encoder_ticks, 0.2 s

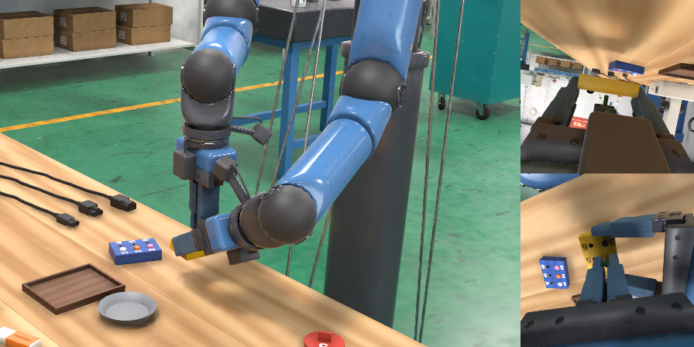R joints -49 34 57 0 -91 51, 441 201 97, 0 0 -100, 3 100 0, 9. L joints 26 11 66 53 -107 64, 441 205 70, -3 -87 -50, 100 -3 0, 74. Torso joints 770. Camera 1088 1144 579, -59 -74 -33, -79 61 5
1489,2433,2697,2047,1015,2628,9,2349,2176,2804,2650,828,2779,74,770

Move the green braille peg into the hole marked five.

1497,2414,2734,2047,996,2620,0,2348,2176,2805,2650,828,2779,62,770
